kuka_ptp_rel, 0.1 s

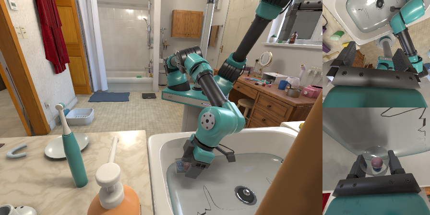R joints -33 84 47 -38 68 113, 755 161 804, 14 -27 -95, 88 47 0, 56. L joints -5 27 69 -20 86 7, 647 368 1214, 0 0 -100, 0 -100 0, 94. Camera 1130 218 1199, -82 -38 -44, -44 90 4

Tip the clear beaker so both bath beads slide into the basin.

R: PTP_REL {A1 -0.42, A2 0.51, A3 0.51, A4 -3.81, A5 1.10, A6 2.33}
R: GRIP(51.1)
